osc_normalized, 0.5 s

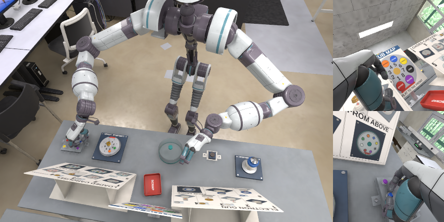R 775 -383 15, 5 -3 -100, 92 -38 6, 2, tips 24 41 132, 28 73 135, 9 54 88. L 701 249 173, 76 -13 -64, -63 12 -77, 14, tips 24 -34 133, 26 -83 136, 9 -54 93. Camera 1058 344 1104, -53 -26 -81, -42 91 -2

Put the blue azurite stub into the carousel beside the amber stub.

[-0.008, 0.208, 0.311, -0.005, 0.009, 0.332, 1.00, 0.000, 0.000, 0.000, 0.000, 0.000, 0.000, 0.000, -0.002, -0.037, 0.000, 0.000, 0.000, 0.000, 0.000, 0.000, 0.75, 0.000, 0.000, 0.000, 0.000, 0.000, 0.000, 0.000, 0.000, 0.000]
